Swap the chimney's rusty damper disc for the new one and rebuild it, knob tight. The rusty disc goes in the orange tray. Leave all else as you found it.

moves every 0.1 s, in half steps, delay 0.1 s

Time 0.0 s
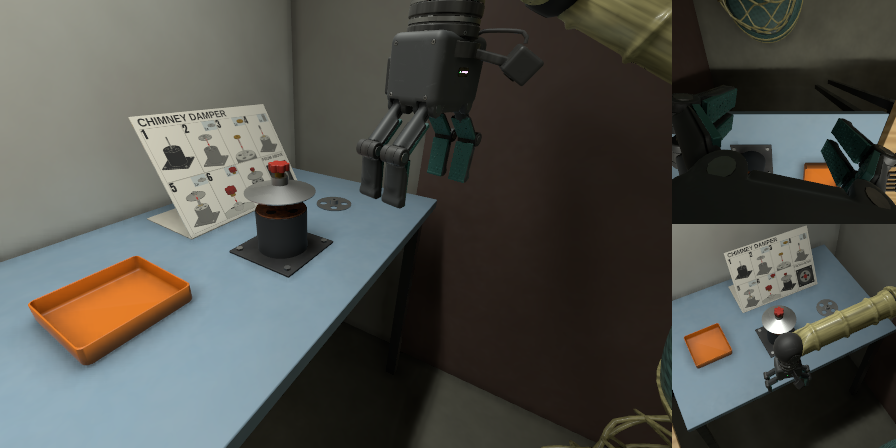C527 R521530332499600500425500434112e597463424

hold
B500500504
B500500513
B500500525
R499500496 B500500538
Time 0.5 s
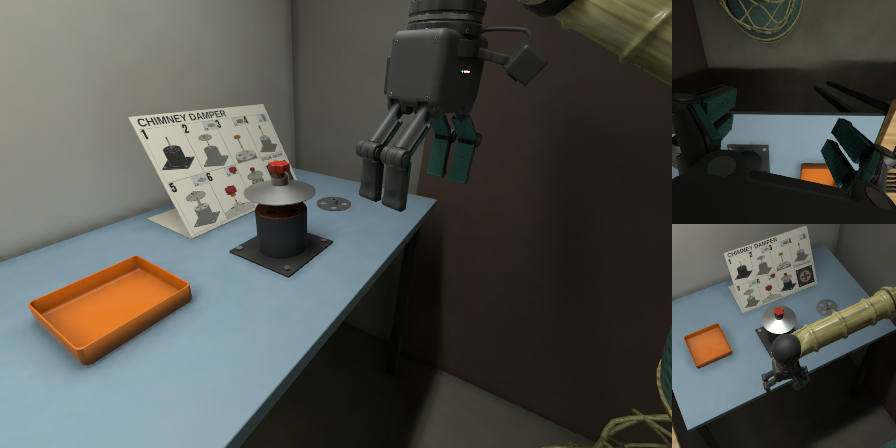C527 R520530329499600500427499432112e595463423

B500500549
B500500559
R500500498 B500500566
B500500572
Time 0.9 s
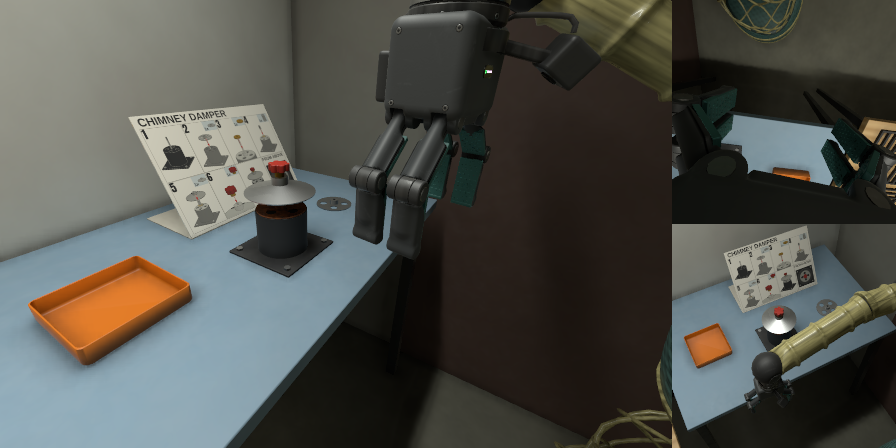C527 R516530307499600500439500421112e577463414

B500500575
R500500498 B500500576
B500500574
B500500571
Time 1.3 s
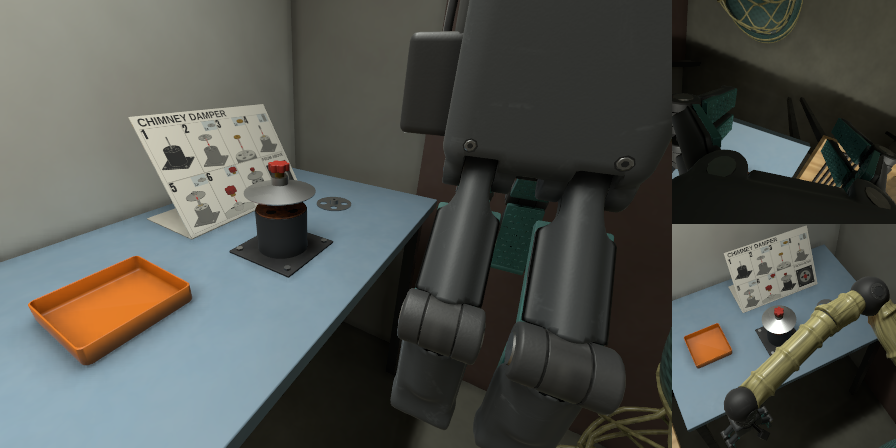C527 R516530277499600500458500409112e553463394

B500500565
B500500557
B500500547
R501500502 B500500535
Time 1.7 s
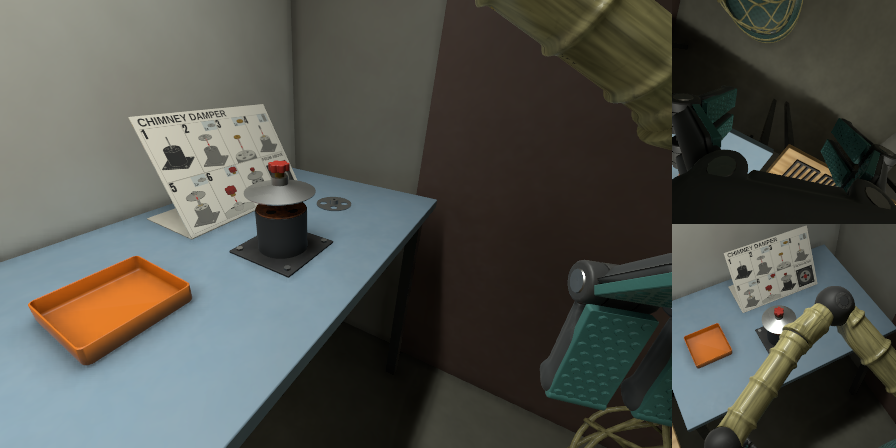C527 R522531252499600500476500403112e535463373

B500500522
R499500504 B500500510
hold
hold
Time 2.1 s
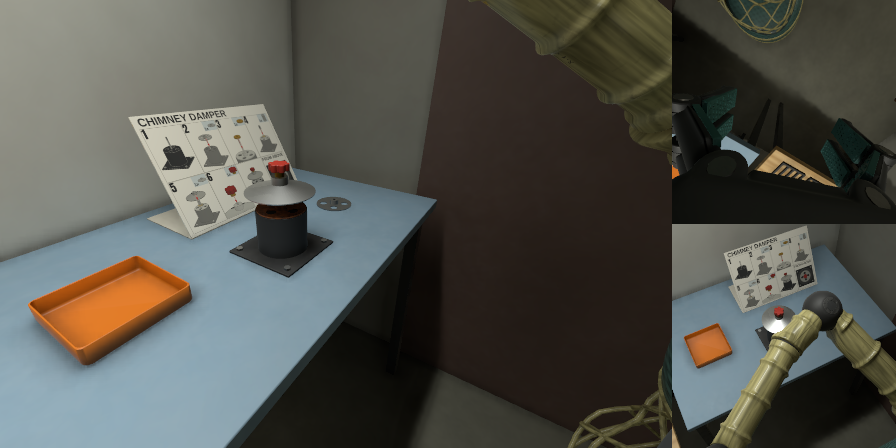C527 R524531245499600500481500402112e529463364

hold
R491500528500512500500 B500500500
R481500559500526500500
R474498578500534500500
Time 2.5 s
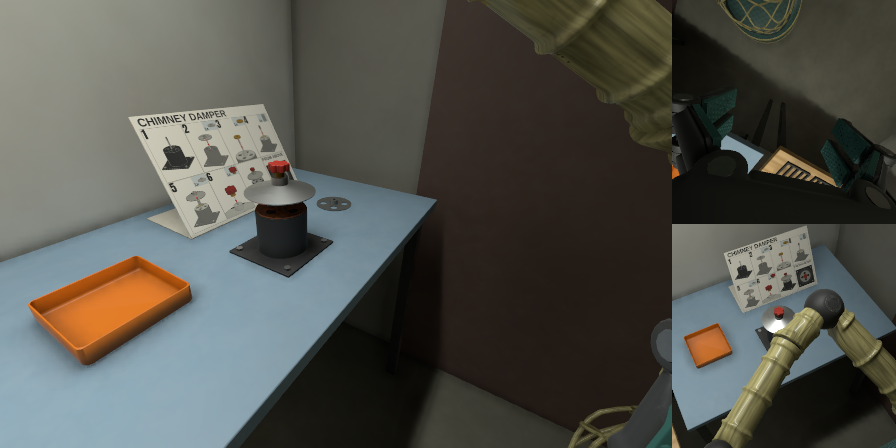C527 R523531249499600500475500403112e530462367

R473498582500536500500
R472500579501536498500
R471500581501536498500
R472500584500536500500
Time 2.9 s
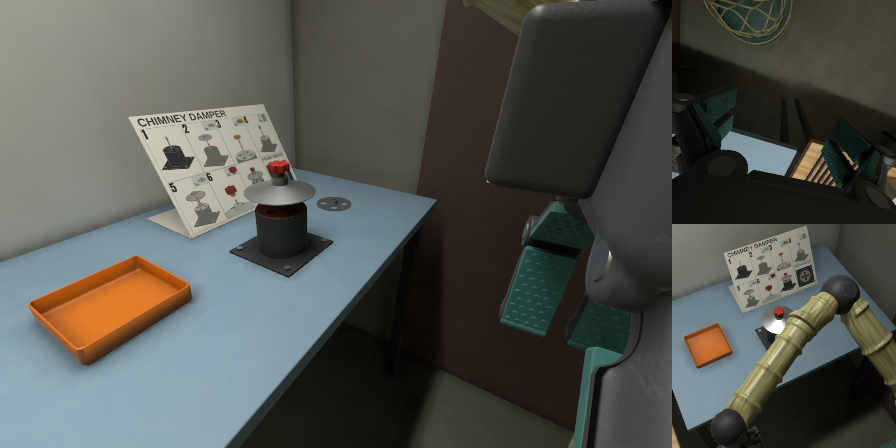C527 R517531267500600500450500413112e534461383

R473498582502536501500
R473498582503536499500
R472500579501538498500
R471500581500538500500
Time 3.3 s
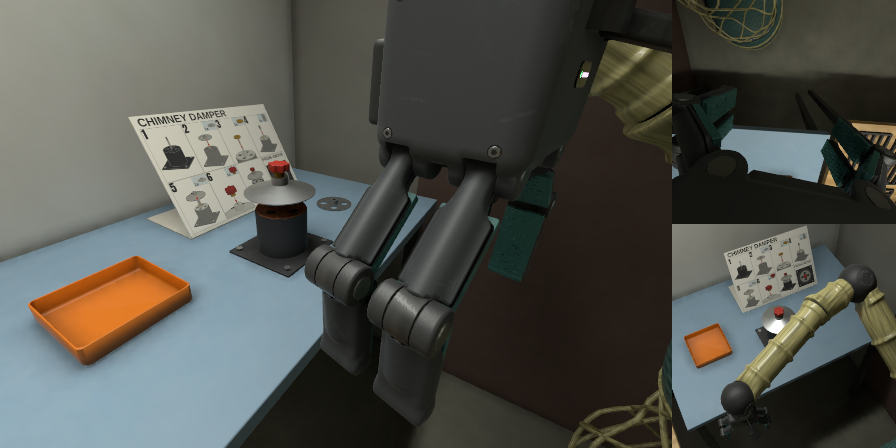C527 R511531285500600500428500431112e540460399

R472500584502536501500
R473500582502536501500
R474500580502536501500
R473500582502536501500
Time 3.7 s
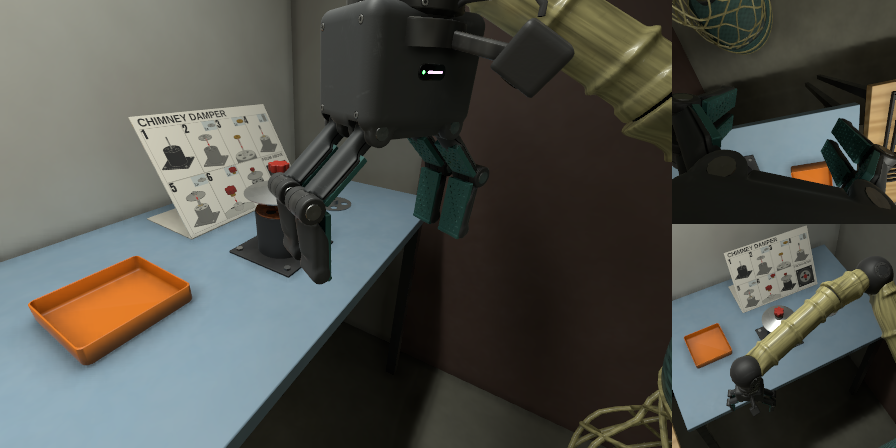C527 R505531303500600499411500454112e548460413

R473498582502536501500
R471498581500536500500
R471500581500536500500
R471500581502536501500
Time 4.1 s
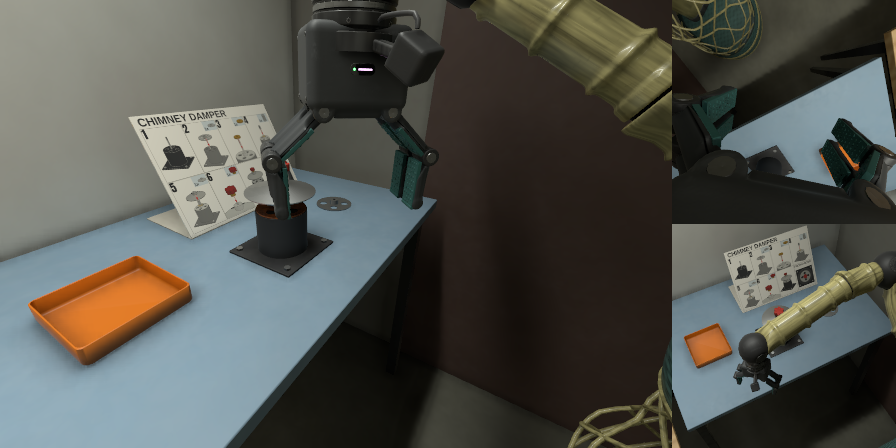C527 R499531321500600499402500480112e556460424

R473500582503536499500
R474498580502536501500
R471500581502536501500
R471500581502536501500
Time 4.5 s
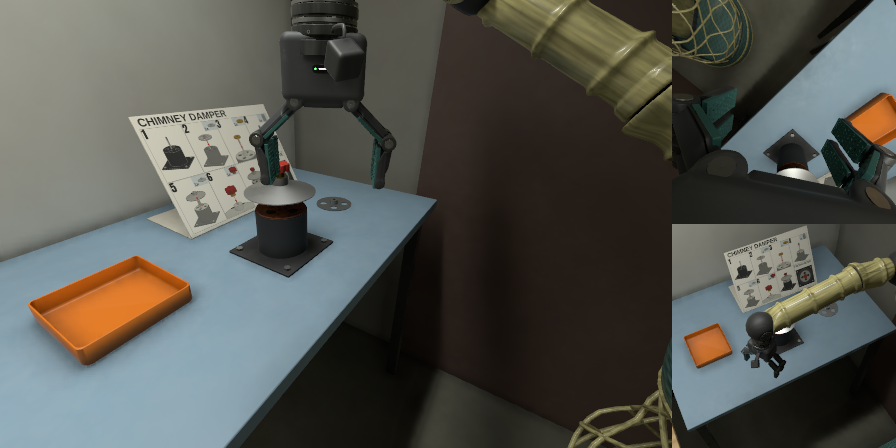C527 R493531339500600500400500507112e564461434

R471500581500536500500
R473500582500536500500
R473500582502536501500
R471498581502538501500e525512527
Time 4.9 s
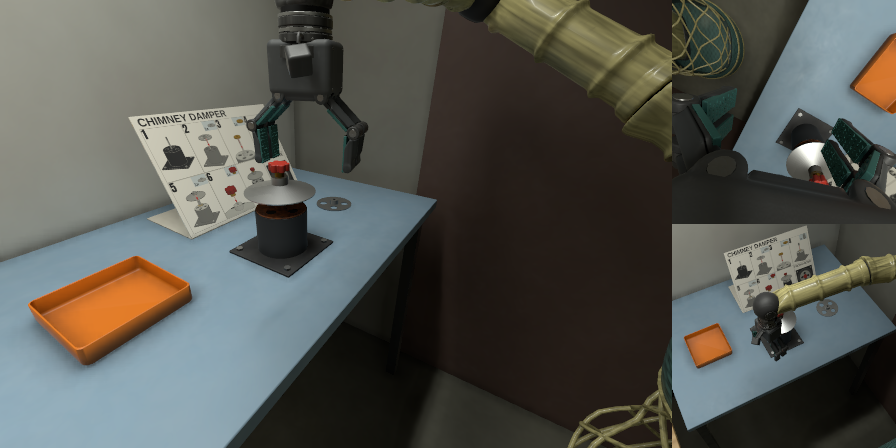C527 R487531357500600499406501535112e571463441

R472498579502538501500
R473500582502536501500
R474500580502536501500
R474500580502536501500
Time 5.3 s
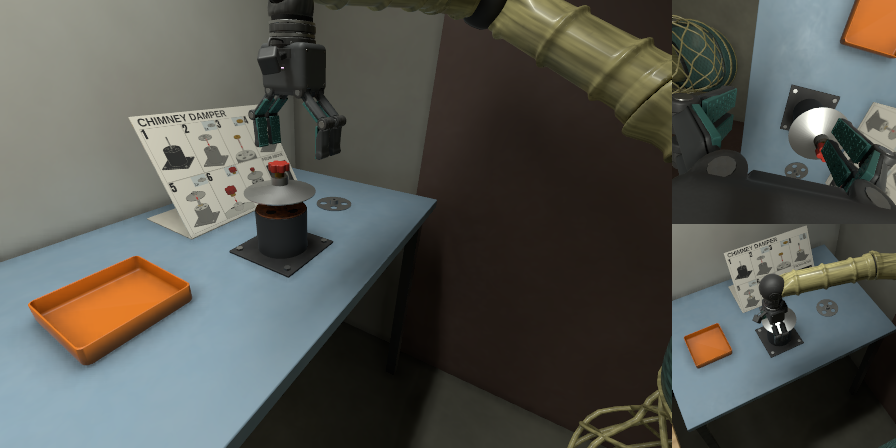C527 R481531376500600499420500559112e576466447

R471500581502536501500
R471500581502536501500
R472500577502534501500
R477500570502532501500
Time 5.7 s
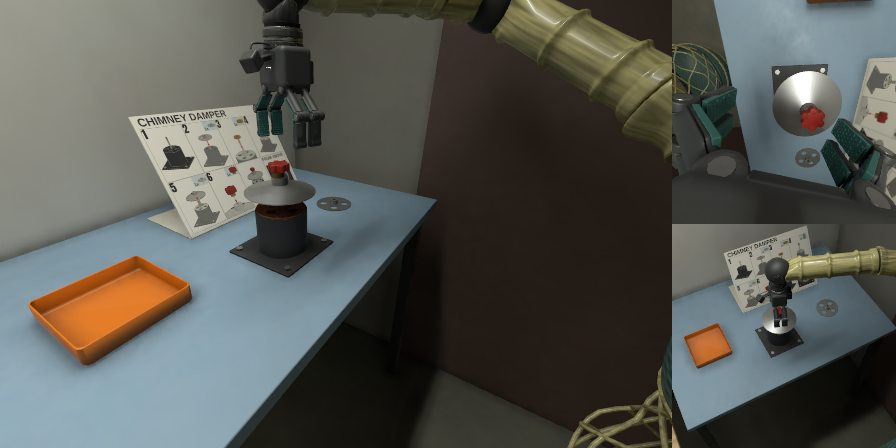C527 R475531393500600500439500579112e580467450

R481498557502526501500
R489498532502514501500
R495498509
hold
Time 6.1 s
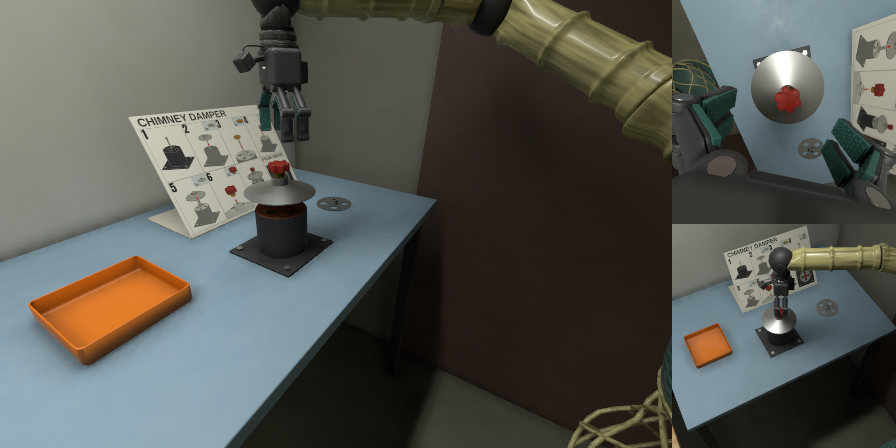C527 R472531404500600500452500588112e582468452

R501498496500500500500
R501500498
R498504499500500500460
R491528497500500500460
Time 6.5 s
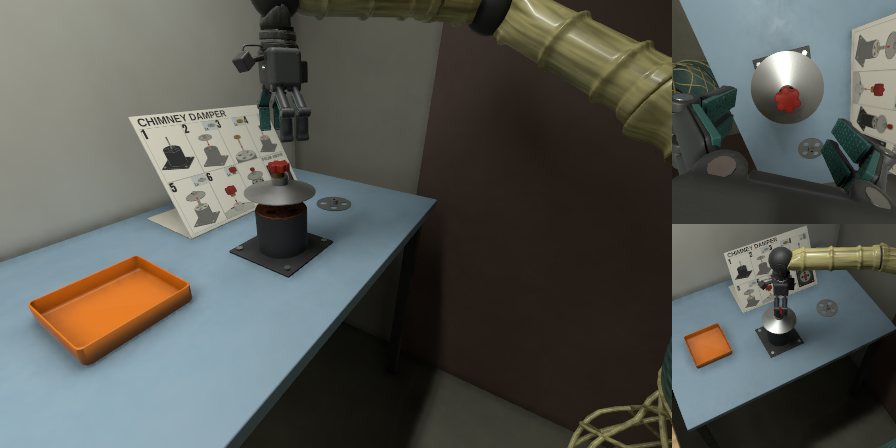C527 R472531404500600500452500588112e581468452

R484552492500502500460
R487556494500502500467
R496544499
R503534499499500502500
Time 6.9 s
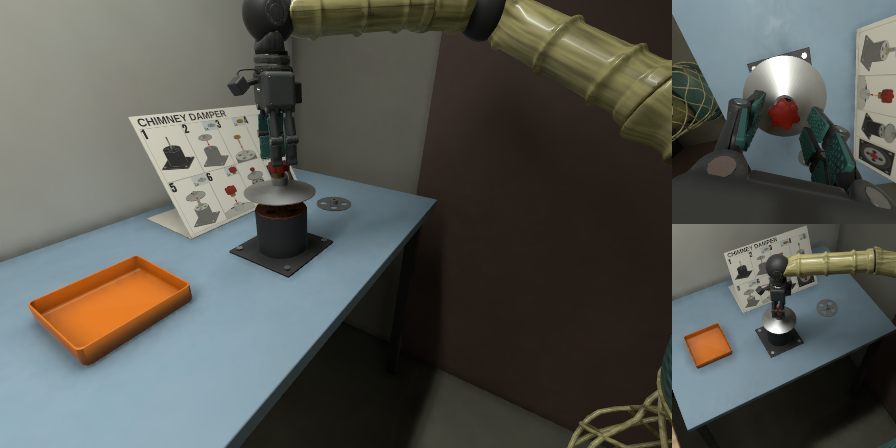C527 R469541403501600500453500588056e578471451

R503526499
R498514499
hold
R501498498
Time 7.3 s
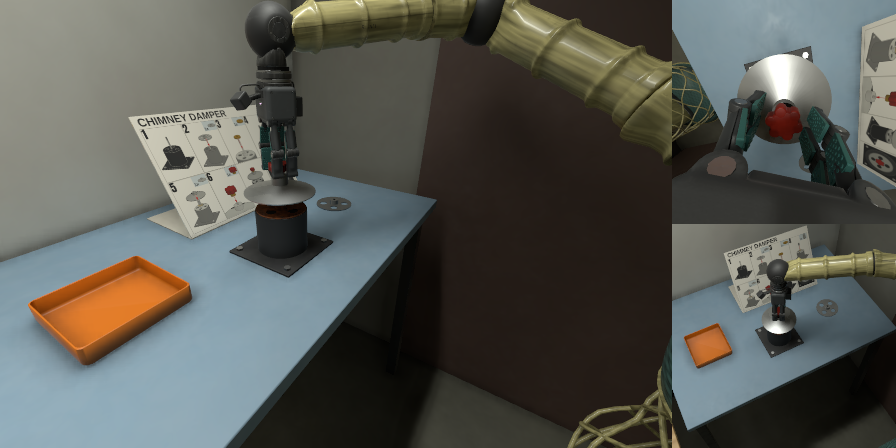C527 R469546403500600500453500588056e578473452

hold
hold
hold
R501500498500500500471
hold
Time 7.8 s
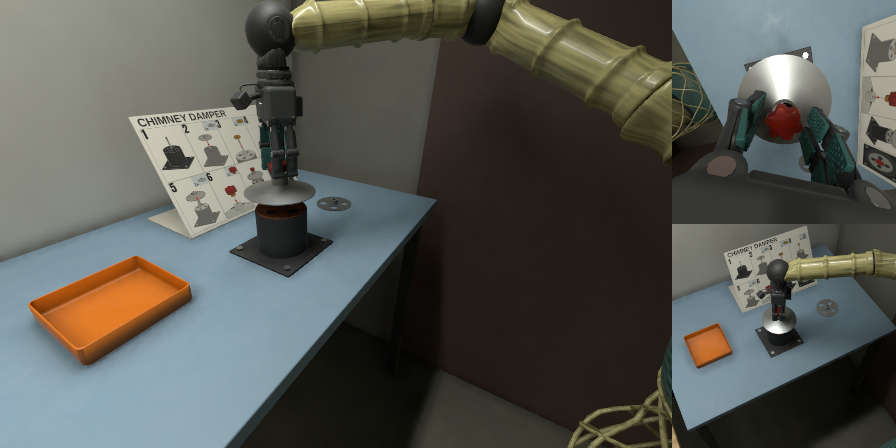C527 R469546403500600500453500588056e578473452

hold
hold
hold
hold
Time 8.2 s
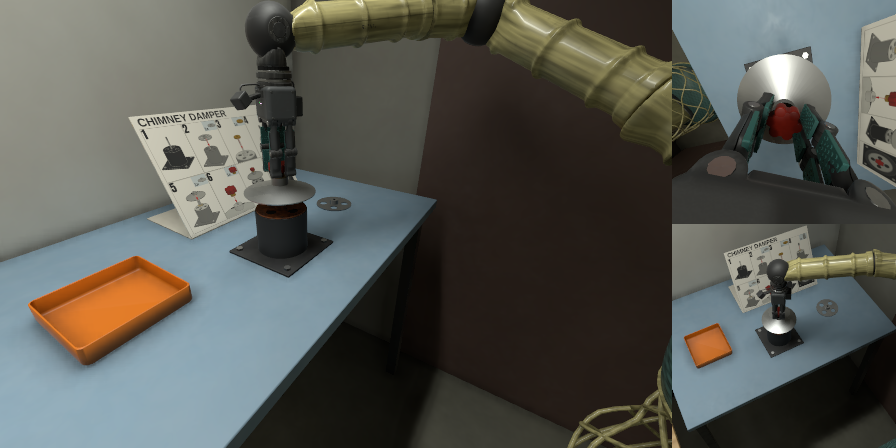C527 R469546403500600500453500588037e578473452

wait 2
R501498498500458500500
R501498498500416500500
R501498498500398500500
R501498498500398500500e498528512
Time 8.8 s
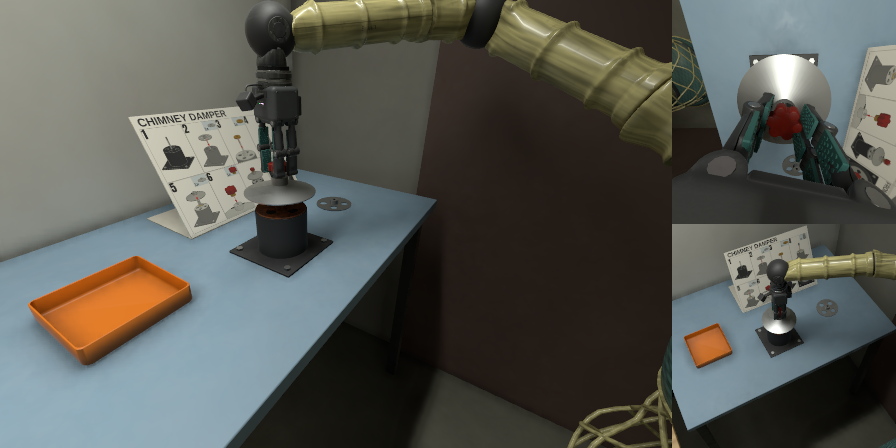C527 R469546403500600500428500570037e578475453

R501498498500398500500
R501498498499400502500
R501498498499400502500
R501498498500398500500
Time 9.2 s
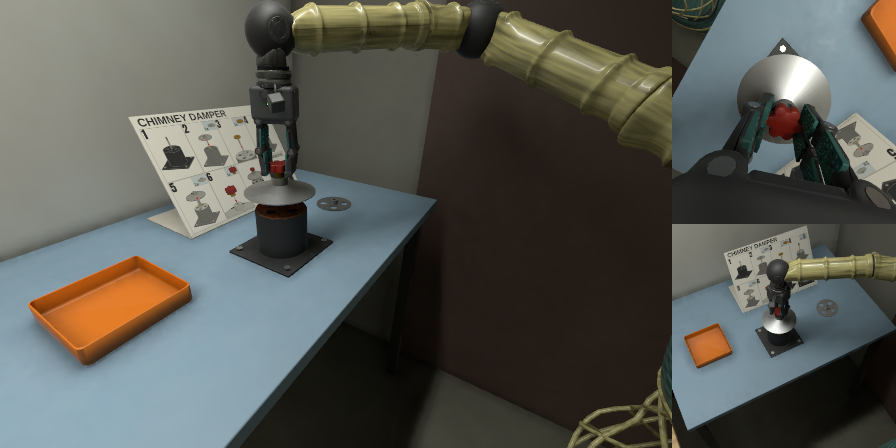C527 R469546403500600500400500500037e577480455

R501498498498398499500
R501498498498400499500
R501498498497400501500
R501498498497398501500
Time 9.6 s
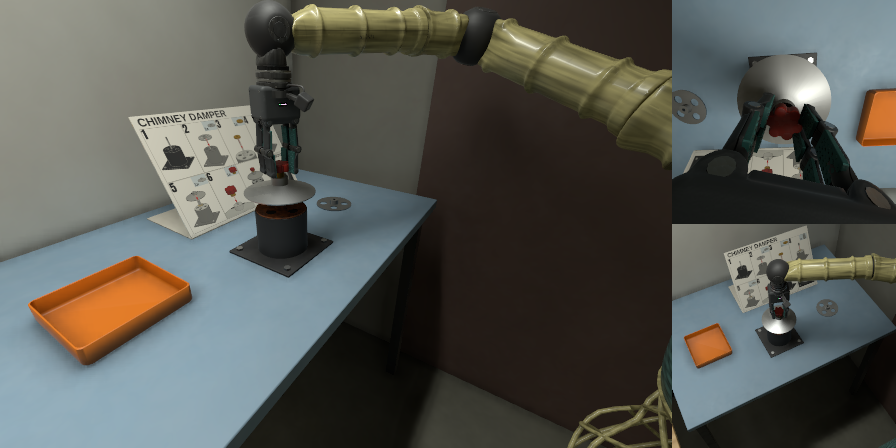C527 R469546403500600500428500431037e577484456

R501498498497398501500
R501498498498398499500
R501498498498416499500
R501498498498454499500
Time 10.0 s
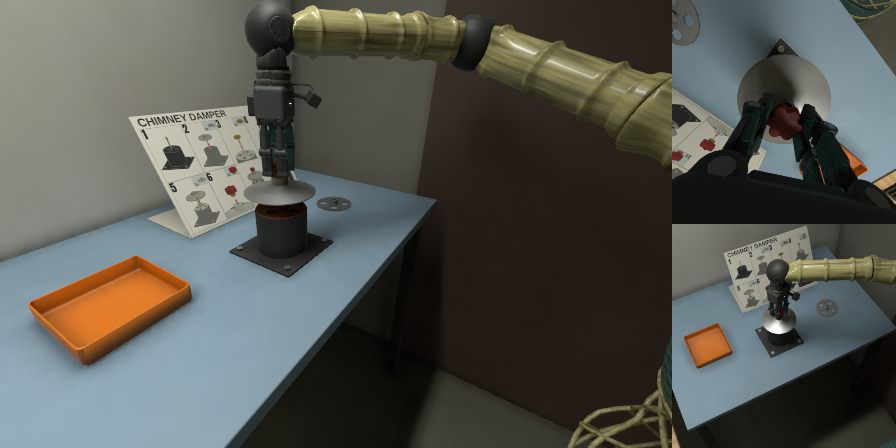C527 R469546403500600500496500400037e576487457

hold
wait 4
R501496496
hold
hold
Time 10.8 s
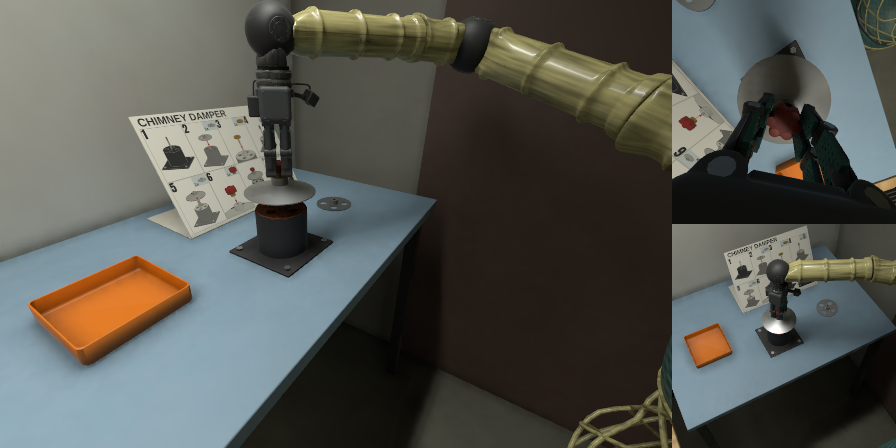C527 R469546403500600500517501401037e576487457

R501496496498508499519
R501496496498524499500
R501498498498556499500e502500501
R500500500500586500500
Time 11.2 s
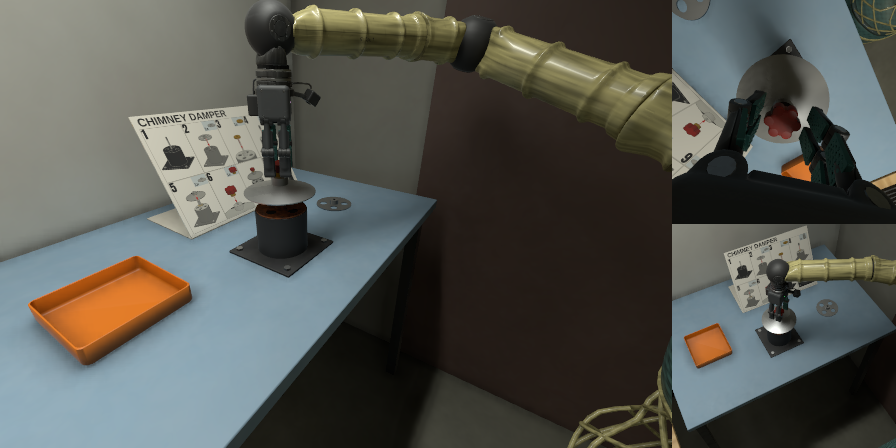C527 R469545403500600500503500400056e576487457

R500500500500598500500
R501498498500602500500
R501498498500602500500
R500498500500602500500
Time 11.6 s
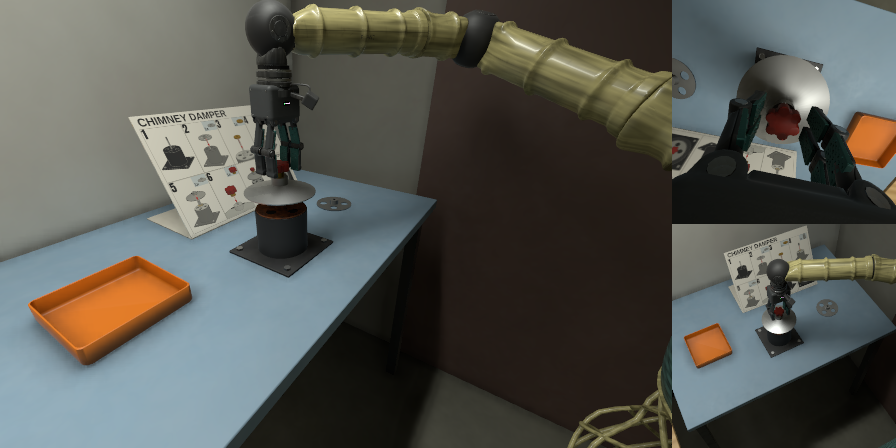C527 R469545403500600500434499424056e577485456

R500498500500602500500
R503500499501602498500e501488496
R501498498500602500500
R500500500500602500500
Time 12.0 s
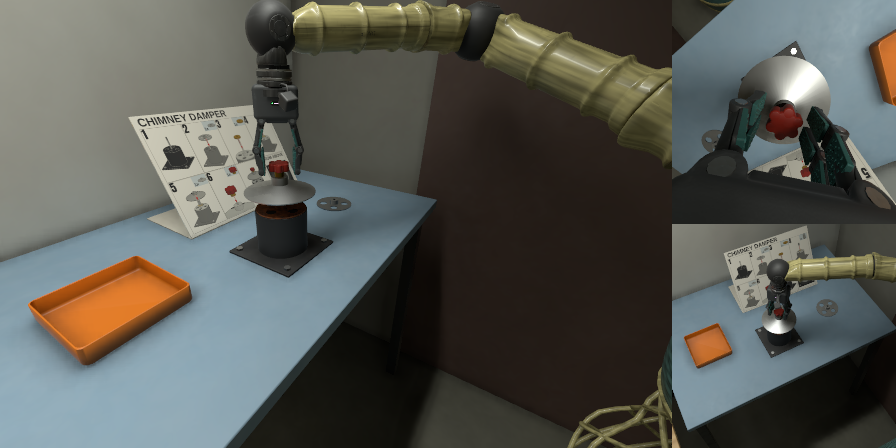C527 R469545403500600500400500492056e577481455

R501498498500600500500
R501498498500600500500
R501498498500602500500
R500500500501602498500
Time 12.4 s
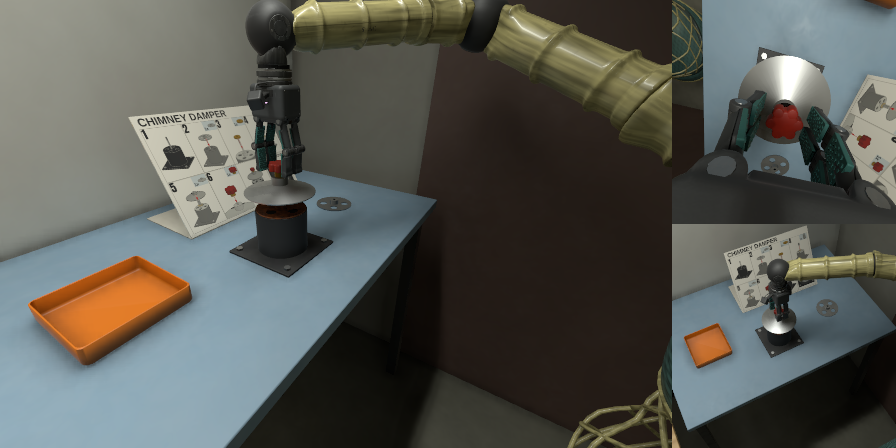C527 R469545403499600499423500563056e578477454

R500498500501602498500
R501498498500602500500e501482492
R501498498502602501500
R501500498500604500500
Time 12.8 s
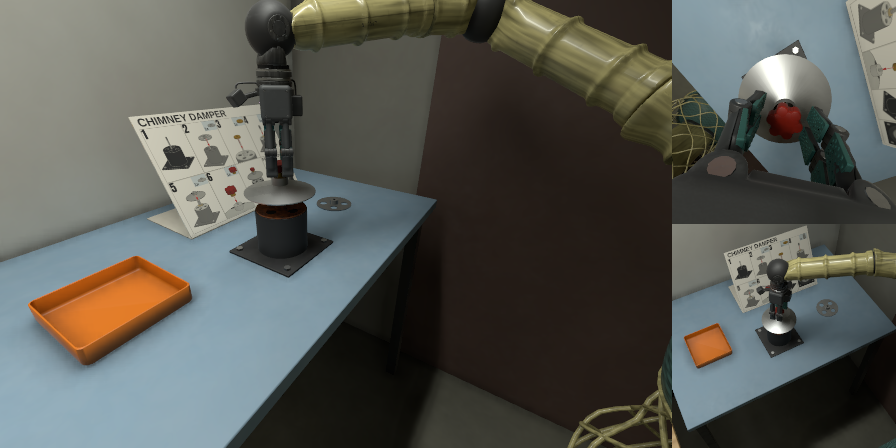C527 R469545403500600499489501599056e578472452

R501500498500606500500
R500498500501606498500
R501498498500606500500
R500498500502608501500
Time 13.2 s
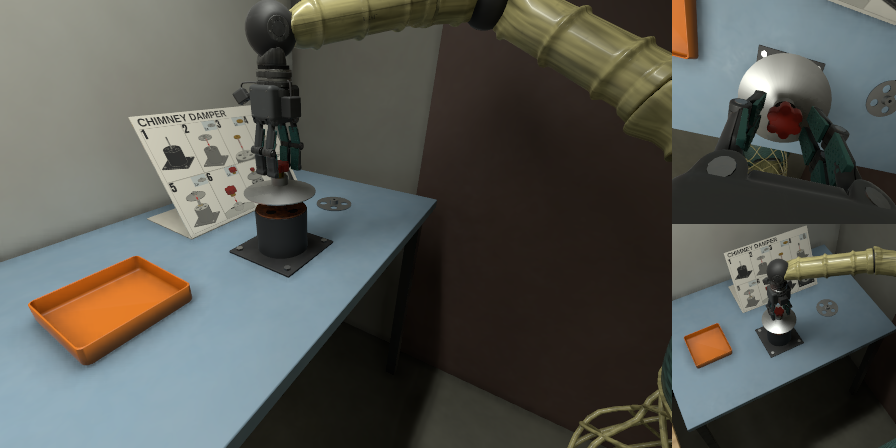C527 R469545403500600499564501577056e578466448

R500498500500608500500
R501498498500606500500
R501500498501606498500
R501498498501606498500e498468474
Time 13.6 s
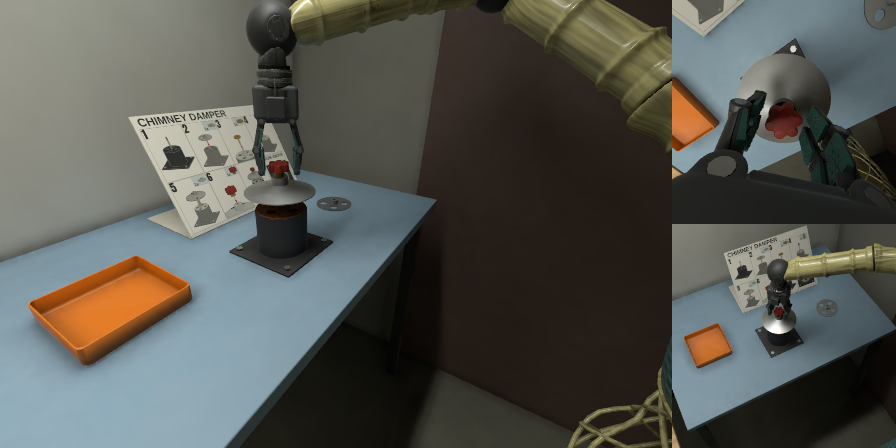C527 R469545403499600499600501507056e579459444

R500498500502606501500
R500498500502608501500
R501498498500594500500
R499498497500552500500
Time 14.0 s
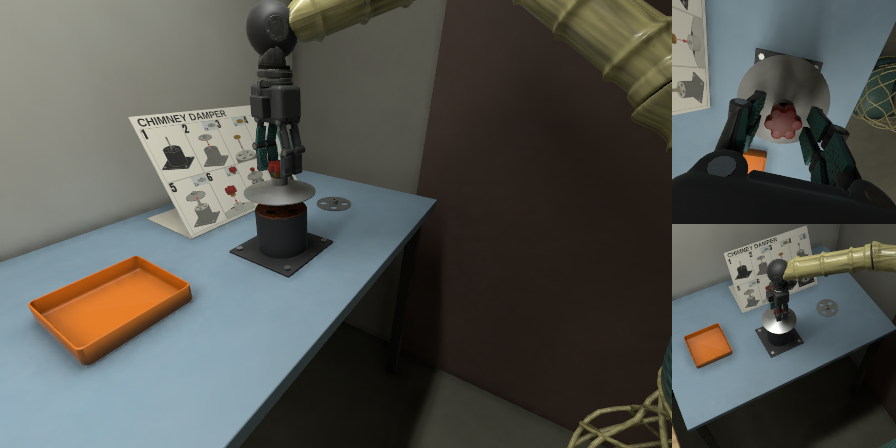C527 R469545403499600500574500433056e578451437

R500498500500516500500
hold
hold
R501500498500490500472
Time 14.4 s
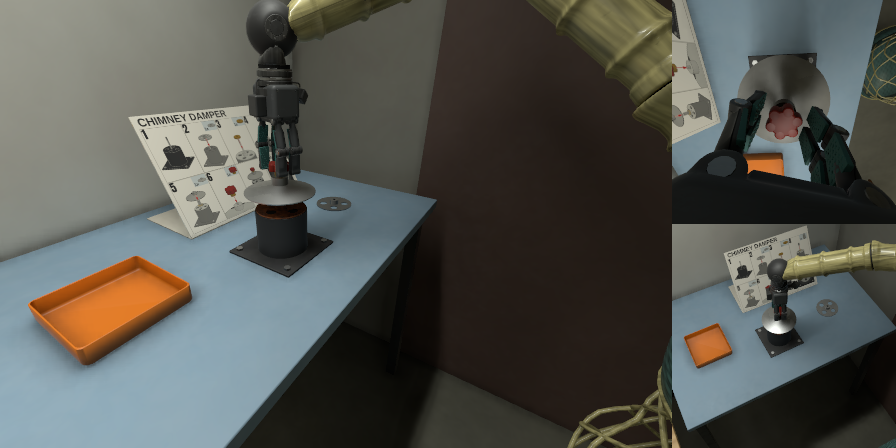C527 R469545403499600499563500423056e578448435

R501500498500476500500
R501500498500442500500
R501500498500410500500
R501500498500396500500
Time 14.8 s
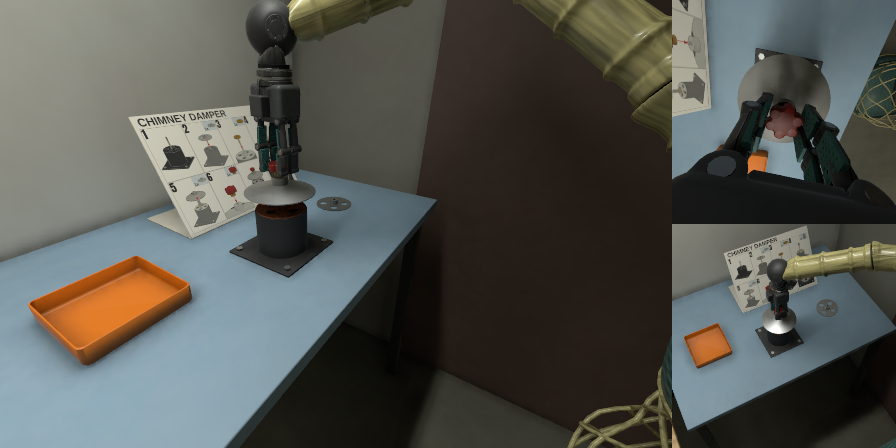C527 R469545403499600500584500446039e579450437

R501500498500392500500
R501500498500392500500
R501500498500392500500
R501500498498392499500
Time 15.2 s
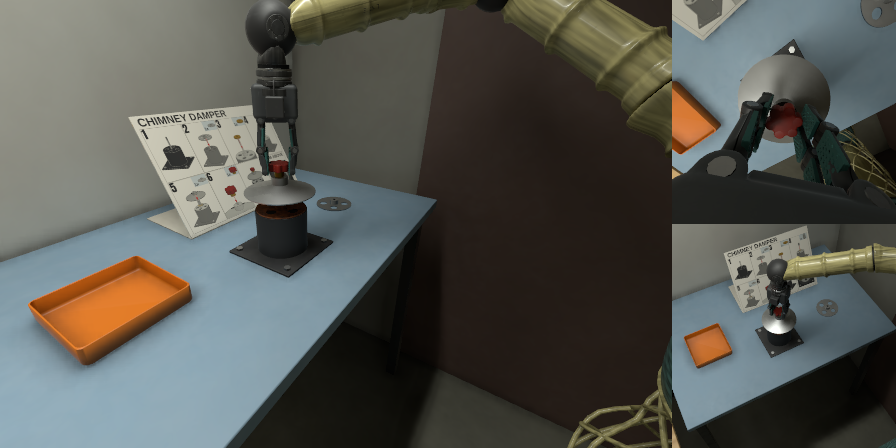C527 R469545403499600500597501524039e579458443

R501500498498392499500
R501500498500394500500
R501500498500394500500
R501500498500394500500
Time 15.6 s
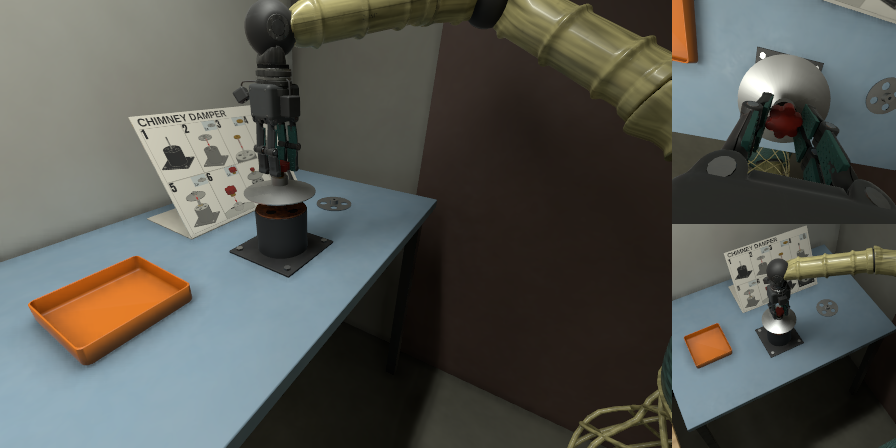C527 R469545403500600500550500587039e578465448

R501500498500396500500
R501500498500398500500
R501500498498398499500e499532516
R501500498498398499500
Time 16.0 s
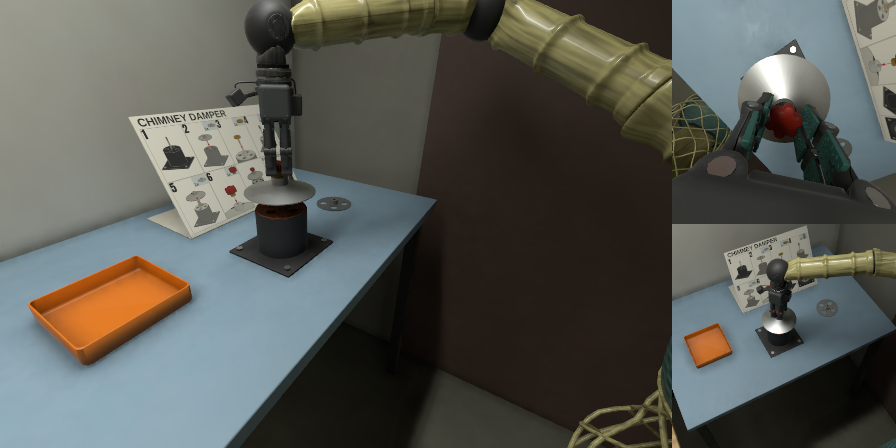C527 R469545403500600500474500597039e578471451

R501500498498398499500
R501500498498398499500
R501500498498398499500
R500500500498398499500
